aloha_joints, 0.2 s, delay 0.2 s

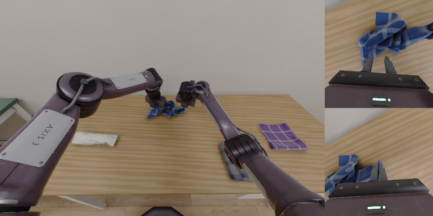R joints 52 9 -28 57 -53 -77 -85, 707 -157 892, 40 -18 -90, -41 -91 0, 3. L joints 96 -1 -125 46 -53 21 -59, 680 25 893, 22 -11 -97, -44 -90 0, 33. Torso joints 730. Base. Head 0 45. Camera 140 -2 1443, 70 0 -71, 0 -100 0
[1.676, -0.017, -2.186, 0.810, -0.919, 0.370, -1.026, 0.30, 0.904, 0.159, -0.494, 0.992, -0.917, -1.342, -1.485, 0.02, 0.730, 0.000, 0.000, 0.000, -0.002, 0.786]

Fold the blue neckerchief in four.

[1.664, -0.051, -2.193, 0.763, -0.918, 0.383, -1.027, 0.30, 0.904, 0.162, -0.495, 0.991, -0.917, -1.340, -1.485, 0.03, 0.730, 0.000, 0.000, 0.000, -0.001, 0.786]
